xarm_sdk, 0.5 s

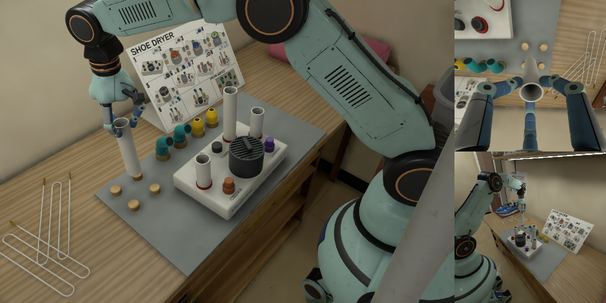R 577 210 246, 0 1 -100, 49 87 1, 33, tips 0 -23 146, 22 13 146, -22 12 147. Base. Camera 2 531 756, 44 -56 -70, -78 -62 1
arm.set_servo_cartesian([576.9, 210.4, 245.7, 179.6, -0.2, 150.9])
arm.set_gripper_position(199)
arm.move_thumb(0.0, -23.0, 146.4)
arm.move_index(22.4, 12.8, 146.2)
arm.move_middle(-21.7, 12.4, 146.6)
base.move(0.0, 0.0, 0.0)

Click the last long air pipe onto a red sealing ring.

arm.set_servo_cartesian([512.2, 117.5, 277.9, 179.9, -0.4, 150.9])
arm.set_gripper_position(109)
arm.move_thumb(0.0, -10.0, 141.4)
arm.move_index(6.4, 3.9, 139.2)
arm.move_middle(-5.6, 3.3, 139.4)
